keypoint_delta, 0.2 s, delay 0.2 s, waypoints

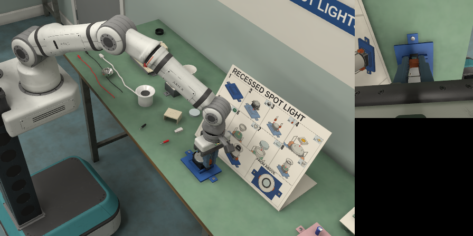R 143 1026 918, -1 100 0, -83 -1 -55, 18. Camera 1086, 2 67 74, 100 -4 0

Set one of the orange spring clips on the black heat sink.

R500511500486499490515500510
